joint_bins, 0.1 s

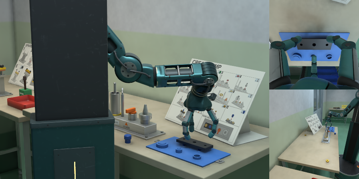R joints 100 31 62 40 -100 83, 70 -458 908, 1 0 -100, -100 -3 -1, 81, tips 0 -49 152, 42 24 152, -43 25 152. Torso joints 802. Base. Camera -1322 74 1397, 95 -21 -22, -21 -98 0

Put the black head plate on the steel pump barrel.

128 129 121 127 134 125 141 128 128 128 128 128 128 128 128 128 128 128 128 128
